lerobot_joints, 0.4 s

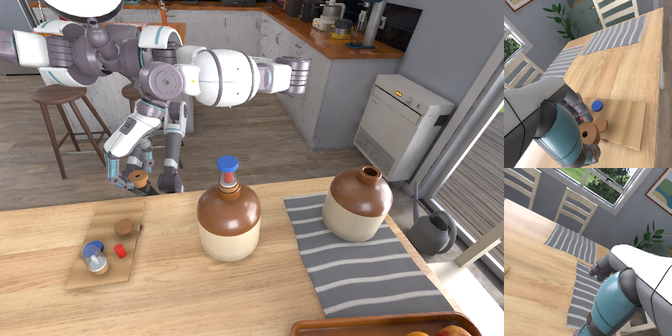R joints 152 49 -76 114 85 -97 64, 670 -152 415, 0 0 -100, 100 0 0, 119, tips 21 -14 152, 30 130 154, 6 130 155. L joints 132 77 -83 130 86 -64 22, 616 257 171, 0 0 -100, -83 56 0, 39, tips 22 -29 153, 30 -87 154, 6 -89 154. Torso joints 269. Base. Camera 1079 571 604, -77 -2 -64, -5 100 4
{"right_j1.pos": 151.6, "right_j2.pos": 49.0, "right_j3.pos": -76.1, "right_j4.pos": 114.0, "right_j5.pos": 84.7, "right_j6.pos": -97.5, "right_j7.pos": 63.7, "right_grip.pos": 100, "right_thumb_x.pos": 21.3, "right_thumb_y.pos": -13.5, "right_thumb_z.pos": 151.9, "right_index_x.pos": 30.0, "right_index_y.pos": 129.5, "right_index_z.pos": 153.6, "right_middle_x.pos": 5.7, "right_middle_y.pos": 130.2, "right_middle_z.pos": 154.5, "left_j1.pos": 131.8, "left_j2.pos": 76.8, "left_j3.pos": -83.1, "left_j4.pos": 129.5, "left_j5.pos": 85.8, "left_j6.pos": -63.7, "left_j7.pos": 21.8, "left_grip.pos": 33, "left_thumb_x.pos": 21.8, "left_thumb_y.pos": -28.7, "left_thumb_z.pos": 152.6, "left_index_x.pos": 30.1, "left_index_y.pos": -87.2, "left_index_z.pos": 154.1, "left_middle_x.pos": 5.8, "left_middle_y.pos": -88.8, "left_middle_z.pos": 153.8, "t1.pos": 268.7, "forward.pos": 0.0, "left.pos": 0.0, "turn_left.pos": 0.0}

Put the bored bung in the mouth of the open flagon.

{"right_j1.pos": 151.6, "right_j2.pos": 49.0, "right_j3.pos": -76.1, "right_j4.pos": 114.0, "right_j5.pos": 84.7, "right_j6.pos": -97.5, "right_j7.pos": 63.7, "right_grip.pos": 100, "right_thumb_x.pos": 21.2, "right_thumb_y.pos": -13.5, "right_thumb_z.pos": 151.9, "right_index_x.pos": 30.0, "right_index_y.pos": 129.5, "right_index_z.pos": 153.6, "right_middle_x.pos": 5.7, "right_middle_y.pos": 130.2, "right_middle_z.pos": 154.5, "left_j1.pos": 133.0, "left_j2.pos": 88.6, "left_j3.pos": -78.1, "left_j4.pos": 130.8, "left_j5.pos": 90.1, "left_j6.pos": -68.6, "left_j7.pos": 20.3, "left_grip.pos": 20, "left_thumb_x.pos": 22.6, "left_thumb_y.pos": -42.1, "left_thumb_z.pos": 149.8, "left_index_x.pos": 29.8, "left_index_y.pos": -77.7, "left_index_z.pos": 152.0, "left_middle_x.pos": 5.9, "left_middle_y.pos": -83.2, "left_middle_z.pos": 152.2, "t1.pos": 268.6, "forward.pos": 0.0, "left.pos": 0.1, "turn_left.pos": 0.0}
